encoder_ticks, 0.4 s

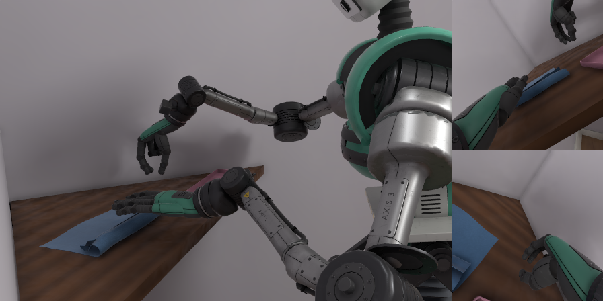R joints 62 37 -50 102 34 -91 54, 579 -159 955, -1 -1 -100, 99 -16 -1, 20, tips 15 30 124, 24 64 125, 6 64 125, -10 40 66, -21 39 59. L joints 20 45 -44 130 -8 -58 60, 481 90 885, 45 -15 -88, -87 14 -47, 29, tips 56 -104 75, 27 -143 97, 5 -152 104, -17 -145 98, -40 -122 85. Torso joints 251. Base. Camera 178 890 1234, 20 -96 -21, -98 -20 -2
2754,2470,1480,3209,2437,1018,2657,20,15,30,124,24,64,125,6,64,125,-10,40,66,-21,39,59,2281,2562,1545,3528,1960,1393,2731,29,56,-104,75,27,-143,97,5,-152,104,-17,-145,98,-40,-122,85,251,0,0,2048

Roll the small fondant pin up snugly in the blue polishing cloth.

2754,2468,1479,3204,2436,1020,2656,20,15,30,124,24,64,125,6,65,125,-10,40,66,-21,40,58,2286,2527,1519,3423,1920,1473,2749,30,55,-104,75,27,-143,97,5,-154,101,-17,-145,97,-40,-122,85,252,0,0,2048
